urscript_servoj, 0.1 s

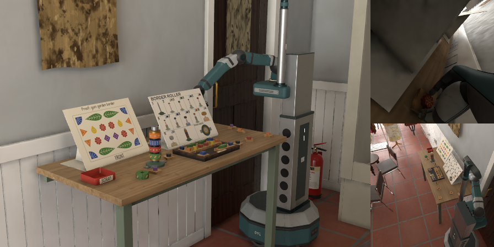R joints -71 71 58 12 -19, 301 707 27, 20 -2 -98, 7 100 0, 21, tips 15 22 125, 15 72 125, 6 43 74. Torso joints 736. Base. Camera -1505 2755 674, 64 -73 -23, -75 -66 0
servoj([-1.2379, 1.2440, 1.0205, 0.2058, -0.3259])
rq_move(199)
set_thumb([0.015, 0.022, 0.125])
set_index([0.015, 0.072, 0.125])
set_middle([0.006, 0.043, 0.074])
set_torso([0.736])
set_base([0.000, 0.000, 0.0000])

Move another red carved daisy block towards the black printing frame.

servoj([-1.2388, 1.2438, 1.0220, 0.2040, -0.3252])
rq_move(204)
set_thumb([0.015, 0.025, 0.125])
set_index([0.015, 0.070, 0.125])
set_middle([0.006, 0.043, 0.073])
set_base([0.000, 0.000, -0.0004])
